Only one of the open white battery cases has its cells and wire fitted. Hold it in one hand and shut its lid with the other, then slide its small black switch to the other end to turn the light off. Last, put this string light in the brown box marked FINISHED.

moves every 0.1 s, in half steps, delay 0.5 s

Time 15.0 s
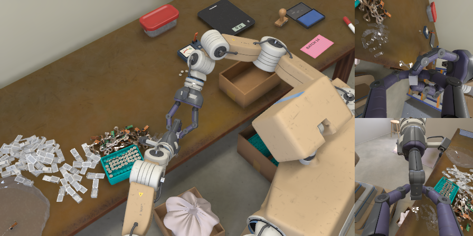C552 R482794467464558427409494540012t500486645i500515646e560767524 L483798471526551582521414547009t500514629i500489630e456774361

R506498501 L502498501t500501500i500499500
L503498502t500503500i500497500
R506496501 Lt500504500i500495500
R506494501 L503500502t500514500i500483499
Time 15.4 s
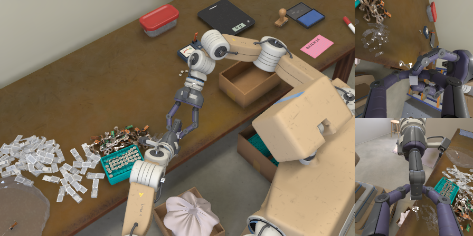C552 R482793467464558427409494540012t500486645i500515646e560767524 L483798471525552582521415548009t500514630i500489630e456774361

R506494501502500501500 Lt500517500i500484500
R504496500505498503500 L503496495499500495500t500516500i500488500
R503498499510492503500 L501490487495500488500t500504500
R502498497515486506500e491462483 L497486473492500479500t500497500
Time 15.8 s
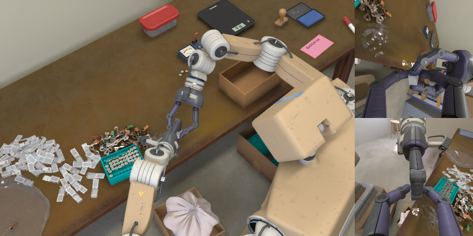C552 R483794467464558427409494540012t500486645i500515646e560767524 L483798471525552581522415548016t500518630i500486631e456774361

R503498495522480511500 L494484464487498471500t500494500
R501498494525476513500 L492486458484498467500
R501498494525476513500 L492492463485500466500
R501498494527476514500e487454467 L489500468485500466500
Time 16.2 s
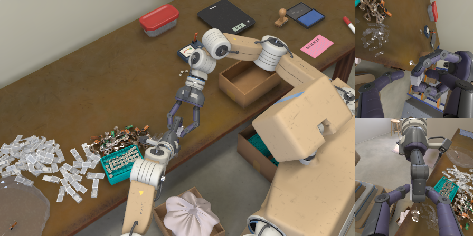C552 R483793468464559428408491538012t500486645i500515646e560766523 L483798470527552581519415549047t500535630i500472631e456774361

R504498493527474514500 L487504471484498465500
R503496495527474514500 L487506476484498465500
R503496495525476513500e493460465 L487508483485500466500
R503498495525476513500 L488508493485500466500
